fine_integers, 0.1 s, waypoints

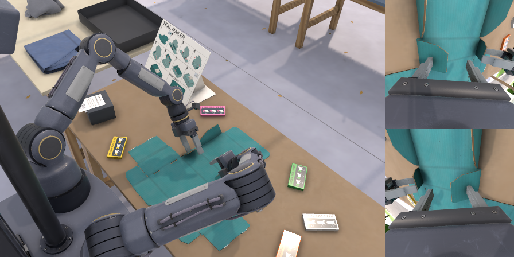R 536 -72 64, 0 58 -82, 0 -82 -58, 78. L 535 72 65, 0 -58 -82, 0 -82 58, 78. Base. Camera -48 -623 1098, 45 54 -71, 77 -64 0
53627,-7191,6355,-25269,14,-8,7775,53531,7172,6494,25267,15,-56,7797,0,0,0

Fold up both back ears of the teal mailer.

53588,-6229,4283,-24456,27,59,7779,53561,6122,4400,24451,1,-13,7800,38,-42,2
